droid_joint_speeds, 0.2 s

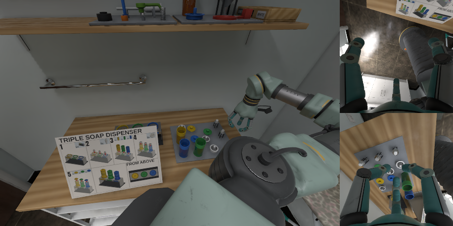R joints 96 128 -96 112 -129 109 40, 105 -629 215, 0 0 -100, 0 100 0, 30, tips 0 -23 147, 20 11 147, -20 12 147. L joints 122 33 -90 101 -105 127 -64, 429 141 483, 0 0 -100, 0 -100 0, 142, tips 0 82 147, 71 -41 147, -71 -41 147. Torso joints 472. Base. Head -50 41. Camera 78 -66 696, 48 -57 -66, -76 -65 0

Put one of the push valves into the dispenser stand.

[0.16, 0.00, -0.36, -0.06, -0.05, -0.26, 0.09, 0.78, 0.000, 0.000, 0.000, 0.000, 0.000, 0.000, 0.000, 0.000, 0.000, 0.00, 0.00, 0.00, 0.00, 0.00, 0.00, 0.00, 0.00, 0.000, 0.000, 0.000, 0.000, 0.000, 0.000, 0.000, 0.000, 0.000, 0.000, 0.000, 0.000, 0.00, 0.00, 0.00]
